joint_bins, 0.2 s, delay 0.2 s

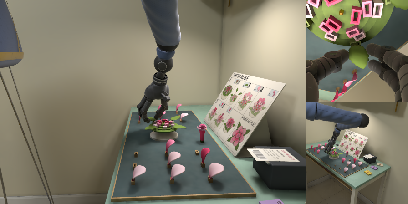R joints 80 35 -106 100 -53 2 -38, 697 -46 886, -9 36 -93, -98 -19 2, 31, tips 0 -25 178, 15 25 178, -15 31 178. Torso joints 864. Base. Camera 435 -926 1174, 28 93 -23, 96 -29 -2

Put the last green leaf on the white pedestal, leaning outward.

128 128 128 128 128 128 128 65 128 125 128 128 128 128 128 124 128 128 128 128 128
